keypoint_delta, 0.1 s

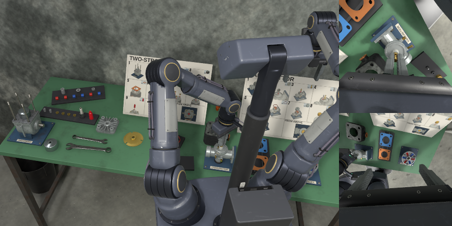R 503 709 967, 0 100 0, 100 0 10, 110. L 241 1005 910, 0 100 0, -80 0 -60, 6. Base. Camera 1137, 1 68 73, 100 -2 0

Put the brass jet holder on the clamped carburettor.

R500500500500500500500500500 L500502500499501513500501487 B500500500
